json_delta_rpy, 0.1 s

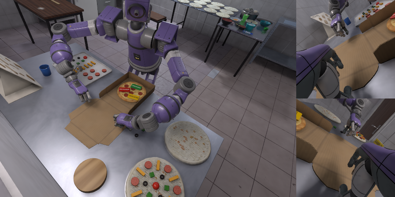R 487 -117 31, 9 24 -97, 36 90 26, 28, tips 16 17 107, 16 77 108, 6 43 74, -10 41 66. L 545 152 30, -1 -26 -97, 3 97 -26, 29, tips 16 -16 107, 16 -77 107, 6 -43 74, -10 -40 66. Base. Camera 959 380 759, -67 -18 -72, -38 92 12

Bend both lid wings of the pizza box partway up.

{"right": {"position": {"x": 0.2, "y": 0.1, "z": -6.7}}, "left": {"position": {"x": 0.4, "y": -0.1, "z": -6.8}, "rotation": {"roll": 0.0, "pitch": -0.2, "yaw": 0.0}}}
